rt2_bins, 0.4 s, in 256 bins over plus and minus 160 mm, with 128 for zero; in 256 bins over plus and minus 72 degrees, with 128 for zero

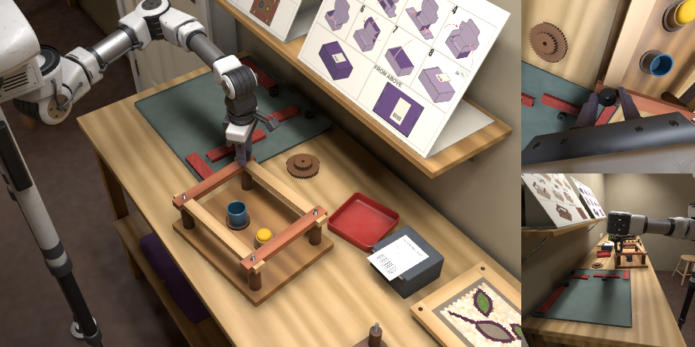R 613 -267 938, 0 0 -100, -77 -64 0, 37. Base. Camera 49 -1279 2018, 37 61 -70, 83 -55 -4

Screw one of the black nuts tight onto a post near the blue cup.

0 128 128 128 127 127 213 170 128 128 128
